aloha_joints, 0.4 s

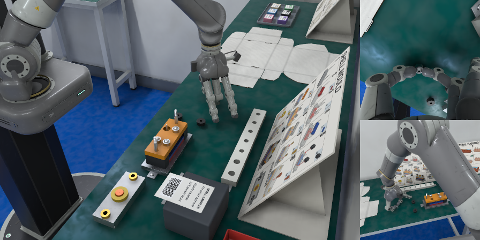R joints -46 34 -7 102 -10 50 69, 489 345 15, 3 -2 -100, 71 -70 4, 12, tips 0 -21 157, 30 121 160, 0 14 159, -30 116 165. Torso joints 667. Camera 870 -524 670, -40 68 -61, 88 47 -5
[-0.796, 0.601, -0.128, 1.788, -0.178, 0.873, 1.201, 0.08, 0.000, -0.021, 0.157, 0.030, 0.121, 0.160, 0.000, 0.014, 0.159, -0.030, 0.116, 0.165, 0.667]

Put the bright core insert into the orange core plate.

[-0.797, 0.591, -0.129, 1.787, -0.184, 0.887, 1.198, 0.00, 0.000, -0.020, 0.156, 0.030, 0.112, 0.167, 0.000, 0.011, 0.158, -0.030, 0.116, 0.165, 0.667]
